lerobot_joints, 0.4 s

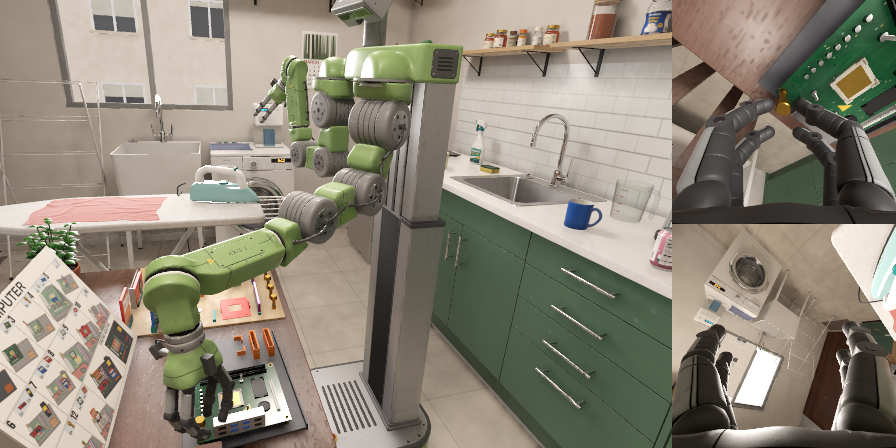R joints 72 -1 78 93 107 163 -13, 221 -631 1255, 24 -75 -62, 74 56 -39, 126, tips 18 -74 147, 18 74 147, -18 74 147, -18 -74 147. L joints 34 24 47 19 27 -112 49, 500 528 823, -13 12 -98, -70 -72 1, 23, tips 19 19 147, 18 -20 147, -18 -19 147, -18 19 146. Torso joints 701. Base. Camera 461 1096 1381, -28 -90 -34, -96 28 4
{"right_j1.pos": 72.3, "right_j2.pos": -1.1, "right_j3.pos": 78.1, "right_j4.pos": 92.8, "right_j5.pos": 106.7, "right_j6.pos": 163.2, "right_j7.pos": -13.0, "right_grip.pos": 100, "right_thumb_x.pos": 18.4, "right_thumb_y.pos": -73.9, "right_thumb_z.pos": 146.6, "right_index_x.pos": 18.4, "right_index_y.pos": 74.1, "right_index_z.pos": 146.9, "right_middle_x.pos": -18.4, "right_middle_y.pos": 73.7, "right_middle_z.pos": 146.7, "right_ring_x.pos": -18.4, "right_ring_y.pos": -73.7, "right_ring_z.pos": 146.7, "left_j1.pos": 33.6, "left_j2.pos": 23.9, "left_j3.pos": 46.6, "left_j4.pos": 18.8, "left_j5.pos": 26.7, "left_j6.pos": -112.1, "left_j7.pos": 48.5, "left_grip.pos": 18, "left_thumb_x.pos": 18.5, "left_thumb_y.pos": 19.1, "left_thumb_z.pos": 146.8, "left_index_x.pos": 18.4, "left_index_y.pos": -19.6, "left_index_z.pos": 147.2, "left_middle_x.pos": -18.4, "left_middle_y.pos": -18.6, "left_middle_z.pos": 146.5, "left_ring_x.pos": -18.4, "left_ring_y.pos": 18.8, "left_ring_z.pos": 146.3, "t1.pos": 701.1, "forward.pos": 0.0, "left.pos": 0.0, "turn_left.pos": 0.0}

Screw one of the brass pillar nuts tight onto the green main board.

{"right_j1.pos": 72.4, "right_j2.pos": -1.1, "right_j3.pos": 78.2, "right_j4.pos": 92.7, "right_j5.pos": 106.7, "right_j6.pos": 163.3, "right_j7.pos": -13.0, "right_grip.pos": 100, "right_thumb_x.pos": 18.4, "right_thumb_y.pos": -73.8, "right_thumb_z.pos": 146.7, "right_index_x.pos": 18.4, "right_index_y.pos": 74.0, "right_index_z.pos": 147.0, "right_middle_x.pos": -18.4, "right_middle_y.pos": 73.6, "right_middle_z.pos": 146.7, "right_ring_x.pos": -18.4, "right_ring_y.pos": -73.6, "right_ring_z.pos": 146.7, "left_j1.pos": 35.4, "left_j2.pos": 33.6, "left_j3.pos": 45.0, "left_j4.pos": 3.4, "left_j5.pos": 32.2, "left_j6.pos": -111.6, "left_j7.pos": 100.1, "left_grip.pos": 18, "left_thumb_x.pos": 18.5, "left_thumb_y.pos": 19.8, "left_thumb_z.pos": 146.8, "left_index_x.pos": 18.4, "left_index_y.pos": -19.6, "left_index_z.pos": 147.1, "left_middle_x.pos": -18.4, "left_middle_y.pos": -18.9, "left_middle_z.pos": 146.6, "left_ring_x.pos": -18.4, "left_ring_y.pos": 19.1, "left_ring_z.pos": 145.9, "t1.pos": 701.1, "forward.pos": 0.1, "left.pos": 0.0, "turn_left.pos": 0.0}
